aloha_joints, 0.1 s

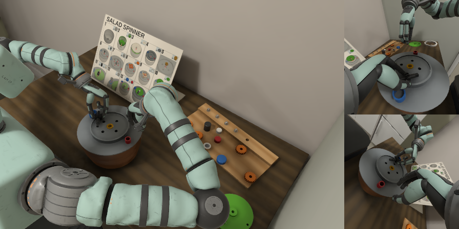R joints 63 70 -31 128 127 -86 14, 397 -138 188, 0 0 -100, 16 99 0, 26, tips 12 20 105, 20 59 105, 5 59 105. L joints 69 61 -54 129 106 -54 55, 365 15 151, -47 -41 -78, -66 75 0, 11, tips 13 -20 105, 13 -50 106, 6 -37 56. Torso joints 187. Base. Camera -8 -572 878, 54 40 -74, 62 -78 3
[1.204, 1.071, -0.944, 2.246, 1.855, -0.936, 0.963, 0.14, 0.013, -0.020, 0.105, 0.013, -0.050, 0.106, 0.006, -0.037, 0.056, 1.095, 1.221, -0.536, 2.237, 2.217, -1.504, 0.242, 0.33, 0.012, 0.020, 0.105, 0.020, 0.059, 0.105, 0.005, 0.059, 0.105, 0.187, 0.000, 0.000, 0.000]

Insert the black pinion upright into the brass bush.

[1.212, 1.079, -0.938, 2.251, 1.869, -0.940, 0.967, 0.00, 0.014, -0.028, 0.103, 0.014, -0.043, 0.104, 0.005, -0.037, 0.055, 1.094, 1.221, -0.535, 2.237, 2.217, -1.504, 0.241, 0.33, 0.012, 0.020, 0.105, 0.021, 0.058, 0.105, 0.005, 0.059, 0.106, 0.187, 0.000, 0.000, 0.000]
